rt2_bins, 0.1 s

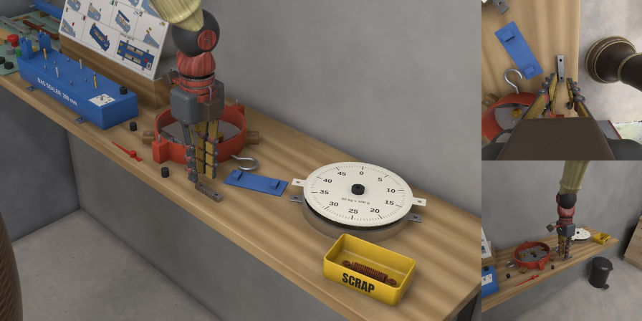R 536 -200 48, -1 0 -100, -98 18 1, 21. Camera -236 -845 723, 68 48 -55, 58 -82 0

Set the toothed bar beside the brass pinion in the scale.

0 128 128 124 128 128 128 214
